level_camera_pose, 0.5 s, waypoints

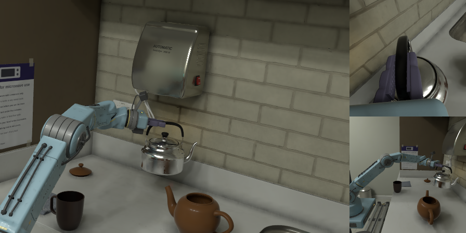R -6 376 1490, 97 11 22, 22 1 -98, 15. Base. Camera 1524, 2 23 97, 99 -10 0
R499594623597511522522501402015 B500500500

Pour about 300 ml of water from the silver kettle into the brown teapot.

R502609634597510523523501403000
